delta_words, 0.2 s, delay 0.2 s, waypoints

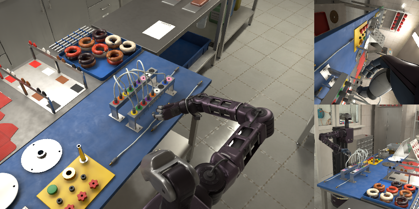R 9 902 799, -64 48 60, -69 -3 -72, 28, tips 13 19 104, 19 60 105, 5 60 105, -8 34 55, -18 33 50. Base. Camera 1077, 0 73 68, 100 0 0

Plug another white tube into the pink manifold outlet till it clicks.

R right 2 away 1 tipaway 0 close 1t500500500i500500500m501500500r500500500l501499500 B493531500
